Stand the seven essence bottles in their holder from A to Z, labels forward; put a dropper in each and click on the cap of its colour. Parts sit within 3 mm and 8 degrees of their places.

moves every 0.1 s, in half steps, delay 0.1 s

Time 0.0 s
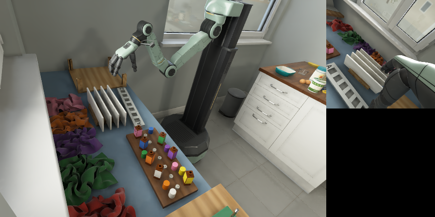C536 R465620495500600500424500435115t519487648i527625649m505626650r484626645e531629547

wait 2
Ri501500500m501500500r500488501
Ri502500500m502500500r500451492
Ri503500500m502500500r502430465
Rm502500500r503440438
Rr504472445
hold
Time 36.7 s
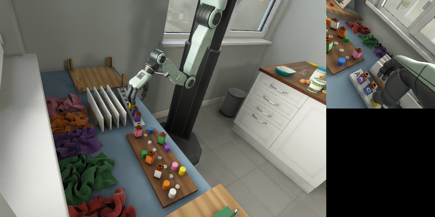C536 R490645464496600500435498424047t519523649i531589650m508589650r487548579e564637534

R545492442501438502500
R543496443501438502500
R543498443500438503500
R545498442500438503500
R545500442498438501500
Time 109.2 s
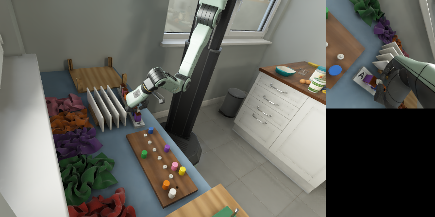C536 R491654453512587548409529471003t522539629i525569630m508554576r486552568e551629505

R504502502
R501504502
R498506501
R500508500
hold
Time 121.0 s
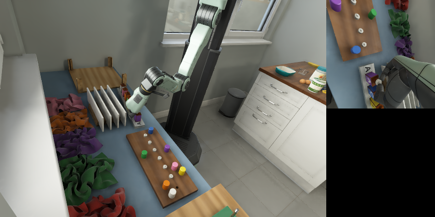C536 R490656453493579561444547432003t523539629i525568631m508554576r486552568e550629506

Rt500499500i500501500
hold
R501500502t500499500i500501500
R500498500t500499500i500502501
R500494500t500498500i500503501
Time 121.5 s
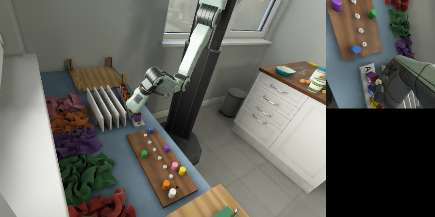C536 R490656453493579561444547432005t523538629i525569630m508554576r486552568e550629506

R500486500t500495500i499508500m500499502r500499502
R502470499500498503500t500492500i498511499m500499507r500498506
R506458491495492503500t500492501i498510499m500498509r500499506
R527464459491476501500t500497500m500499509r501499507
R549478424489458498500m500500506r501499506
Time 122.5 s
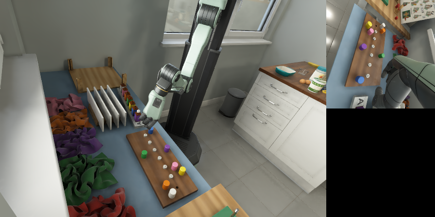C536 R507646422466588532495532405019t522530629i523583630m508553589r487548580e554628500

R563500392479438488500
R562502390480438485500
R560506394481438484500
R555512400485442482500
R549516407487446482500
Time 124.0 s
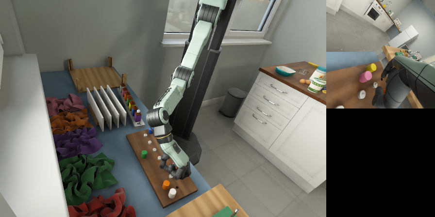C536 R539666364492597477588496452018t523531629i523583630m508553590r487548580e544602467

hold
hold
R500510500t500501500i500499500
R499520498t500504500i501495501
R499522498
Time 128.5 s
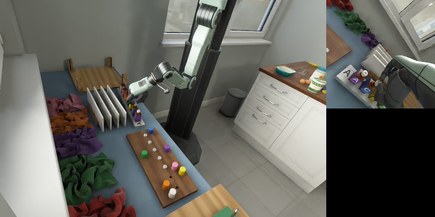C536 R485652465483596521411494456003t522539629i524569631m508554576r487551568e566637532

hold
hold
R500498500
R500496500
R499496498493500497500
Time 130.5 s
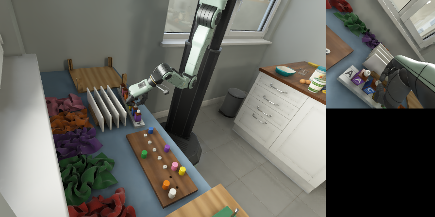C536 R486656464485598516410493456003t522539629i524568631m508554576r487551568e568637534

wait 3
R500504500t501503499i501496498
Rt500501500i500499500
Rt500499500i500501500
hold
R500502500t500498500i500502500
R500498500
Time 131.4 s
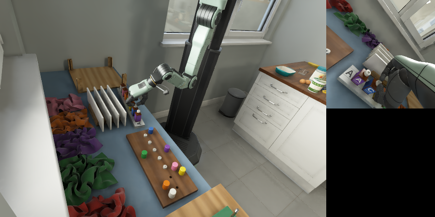C536 R486656464485598516410493456005t522538629i524569631m508554576r487551568e568637534

R500492500t500496500i499504500
R500484500t500493501i499509500m500499504r500499504
R500472500t500491501i498511500m500500507r500498507
R504462492499498498500t500495500i499508500m500500507r500497508
R520468462498494497500t500499499m500500507r500499506
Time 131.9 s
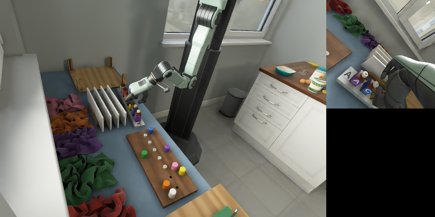C536 R486651464484598515411493456018t522530630i523580631m508553581r487550573e567637533

R538480429496490498500m500499506r500499505
R551490405495486496500t500501500m500499505r500500503
R556494395494484495500
R559496393494484495500r500500501
R559498393494484495500
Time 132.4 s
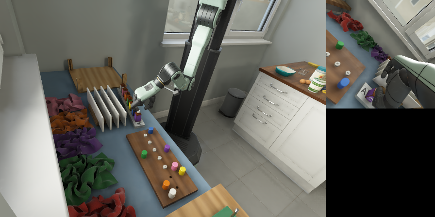C536 R497647442486599510416493446018t522530629i523582631m508552589r487548579e563636523

R558498391493484493500
R556500392493484493500
R558502391493484493500
R558506391493484493500
R557510394493484493500
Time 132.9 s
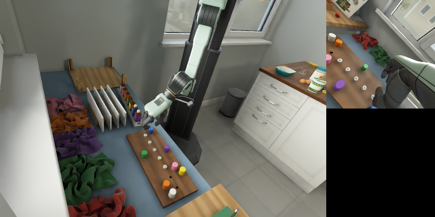C536 R513647411490599503424495435018t522530629i523582631m508552589r487548580e562632507

R557518394493484493500
R554530396493484493500
R550542401494484495500
R541556422494488495500
R530566445493492497500
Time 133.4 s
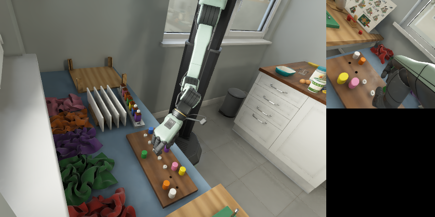C536 R528655383496600499434496425018t522530629i523582631m508552589r487548580e563625491

R516560471494496499500
R506546491496498498500
R499528498
R497510502
hold
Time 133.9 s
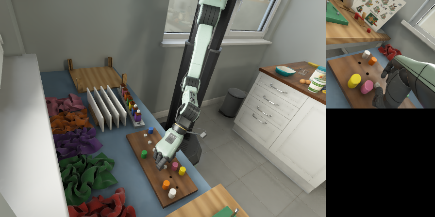C536 R531667377497600496437496423018t522530629i523582631m508552589r487548580e563624489

hold
R500508500t500502500i500498500
R500518500501502502500t501505500i501495500
R500522500i501495500
R499520498498500501500t500504500i501495500
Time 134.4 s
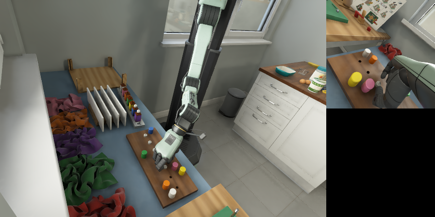C536 R531670377497600497436495423013t522533629i523579631m508552589r487548580e564624490

R500518500i501495500
R498512501i500495500
Rt500502500i500495500
Rt500503500i500495500
R500502500t500503500i501495500
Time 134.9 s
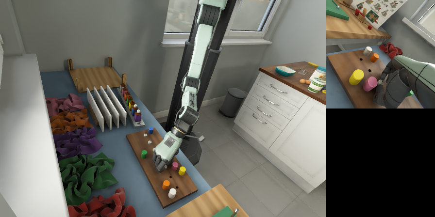C536 R531673377497600496436494423006t522537629i524572631m508552589r487548580e564624490

Rt500500499i500499499
Rt500502498i500497497m500500498r500501497
Rt501503498i501497497m500500496r500500496
Rt501504499i501496498
Rm500500496r500500497
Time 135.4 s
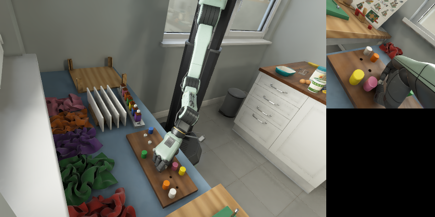C536 R531673377497600496436495423005t522538628i524570630m508552586r487549577e564624490

Rm500500496r500500497
R500496500m500500496r500500497
R500488500m500500496r500500497
R500472500m500500496r500501497
R498454501
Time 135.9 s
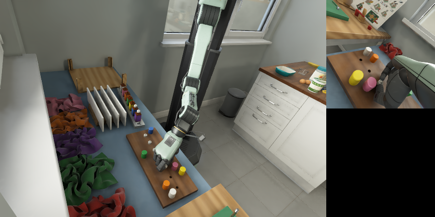C536 R531671377496600496436495423005t523538628i525570630m508552580r487549572e564624490

R490434514m500501497r500501497
R483420532502502499500
R468422559502504499500
R455434583501504502500m500501499r500502498
R448454600503504500500
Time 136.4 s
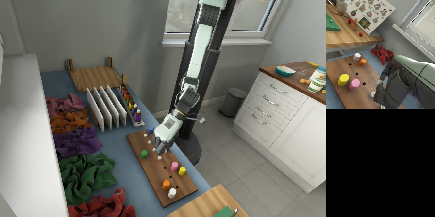C536 R526652387496600495435494425005t523538628i525570630m508553577r487550569e562626493

R446470607503506500500
R442482609503506500500
R441490610503506500500
R439496611503506500500
R441498610503506500500
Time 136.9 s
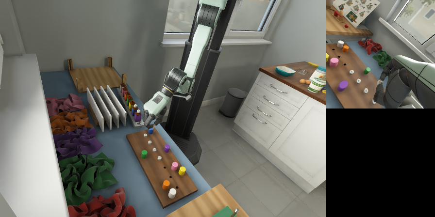C536 R511645416495600496431493428005t523538628i525570630m508554576r487552567e560633510

R441500610503506500500
R441502610503506500500
R441504610503506500500
R442506612503506500500
R442506612503506500500
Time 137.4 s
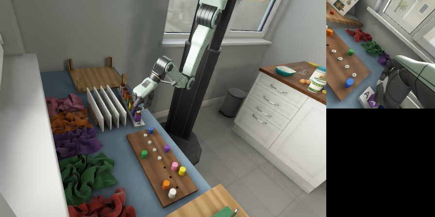C536 R495645447495600496428494431005t523538628i525570630m508554576r487552567e562636527

R441508607503506500500
R449514597503506500500
R456518583503506500500
R470524555
R485526530501502502500
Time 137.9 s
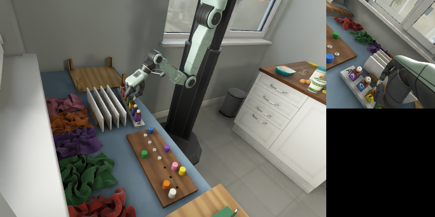C536 R481649473495600497424494435005t523538628i525570630m508554576r487552567e566637536

R495522513
R498514504
hold
R500500500501500502500
hold
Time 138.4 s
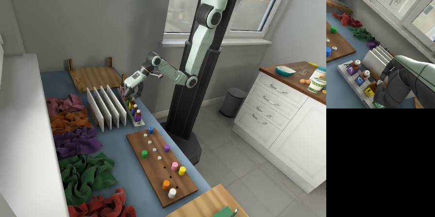C536 R480653475494600498424494435005t523538628i525570630m508554576r487552567e569638538

hold
R499502498
R499504498502500496500
R498506501503500493500
R498508501
R500510500500500497500
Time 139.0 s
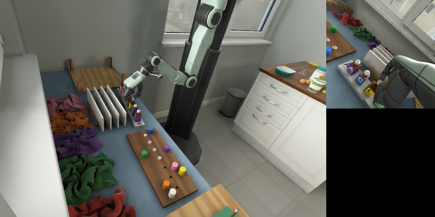C536 R480653475496600499424497435005t523538628i525570630m508554576r487552567e568638537

R501512502
R500512500
R500512500t501505498i500497499
R500510500
R500510500
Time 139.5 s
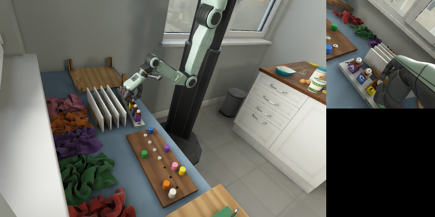C536 R480657476498600499424498435005t523538628i524570630m508554576r487552567e568638538

R500512500
R500512500
R500500500
hold
hold
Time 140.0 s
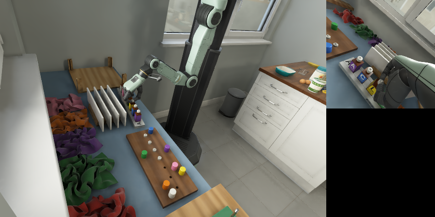C536 R480658476498600499424498435005t523538628i524570630m508554576r487552567e569638538

hold
hold
hold
R500502500t500503499
Rt500501500i500498500
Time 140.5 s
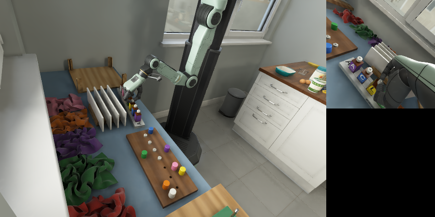C536 R480658475498600499424498435005t523538628i524570630m508554576r487552567e569638538

Rt500499500i500501500
R500500500
R500498500t500499500i500501500
Rt500499500i500501500
R500492500t500498500i500502500
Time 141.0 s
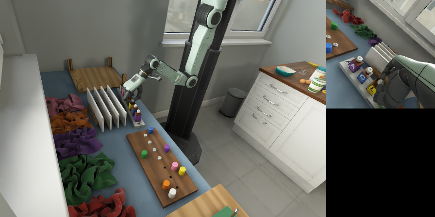C536 R480658476498600499424498435007t523537628i524572631m508554576r487552567e569638538

R500486500t500494500i499507499m500499502r500499502
R500472500t500493500i499509499m500499506r500498506
R503462493500502500500t500495501i499508500m500498509r500497508
R518466463500506500500t499499501m500499509r500498508
R537480430500508500500m500500507r500499506
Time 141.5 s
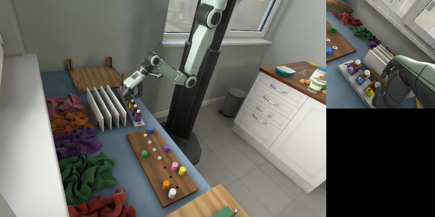C536 R480652475497600499424497436018t523530628i523581630m508552582r487549573e567637537

R547490411500510500500r500500504
R552494404500510500500
R556496399498510501500m500500501
R556498395498512501500r500500501
R557500394497512500500
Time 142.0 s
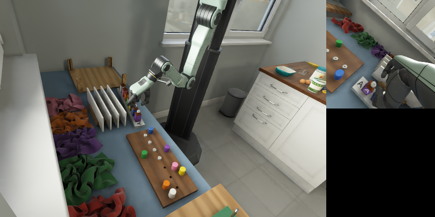C536 R493649451497600500418497443018t522530629i523582630m508552589r487549579e564637530

R559500393497512500500
R557502394498512501500
R556502392498512501500
R557506394497512500500
R557512394497510500500
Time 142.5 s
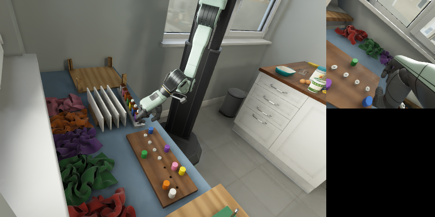C536 R508649421495600499411496454018t522530629i523582630m508552589r487549580e562633511

R555522398497510500500
R555532400498512501500
R546546416498510501500
R534558437497506500500
R519558465
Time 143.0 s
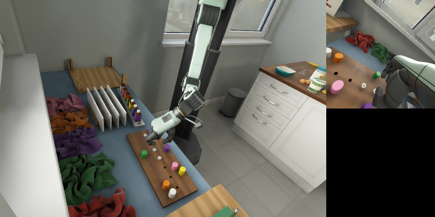C536 R523657394495600499407495464018t522530629i523582630m508552589r487549580e565625491

R505546487
R500528500
hold
R498502501500500500500
hold
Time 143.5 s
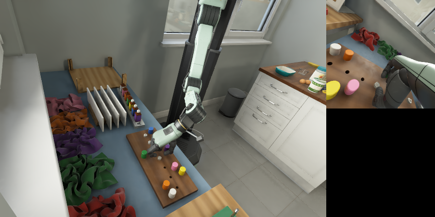C536 R525667389495600499406495465018t522530629i523582630m508552589r487549580e566624489

hold
R500508500t500501500i500499500
R500516500t500505500i500496500
R500522500497500500500i500495500
R498524501i500495500
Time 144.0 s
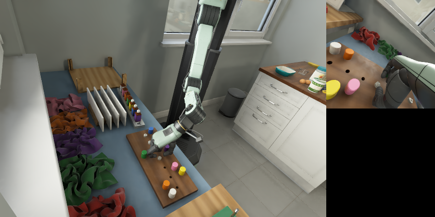C536 R525669389495600499406495465016t522532629i523581630m508552589r487549580e566624489

R498520501i500495500
R500510500t500501500i500495500
Rt500502500i500495500
Rt500503500i500495500
Rt500503500i500495500
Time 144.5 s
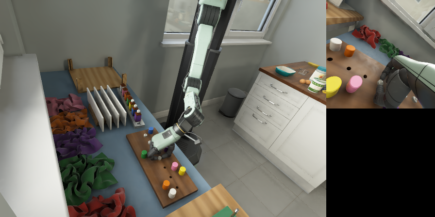C536 R525673389495600498406495466008t522536629i524573631m508552589r487549580e566624490

Rt500503500i500498500
Rt500500499i500498499r500500499
Rt501502498i501497497m500500497r500500497
Rt501503498i501496497m500500496r500500496
Rt501504498i501495498
